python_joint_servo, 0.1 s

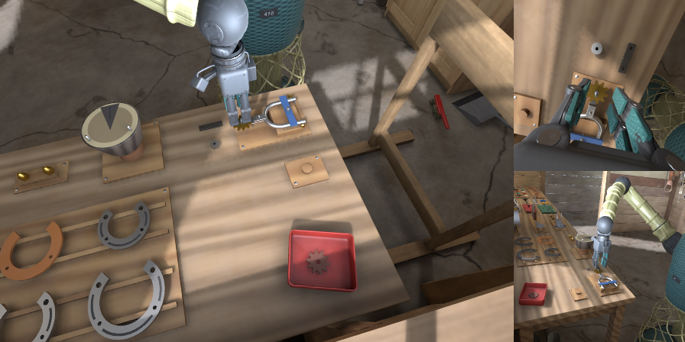R joints 140 42 49 119 -60 -72 -34, 616 -170 938, 0 0 -100, -100 -6 0, 40. Torso joints 460. Base. Camera 1060 -191 1452, -46 6 -88, 20 98 -4
arm.servo_j([2.442, 0.734, 0.848, 2.079, -1.049, -1.248, -0.600])
arm.gripper.move(0.040)
torso.move(0.460)
base.move(0.000, 0.000, 0.000)

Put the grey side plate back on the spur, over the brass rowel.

arm.servo_j([2.488, 0.799, 0.819, 2.111, -1.054, -1.279, -0.629])
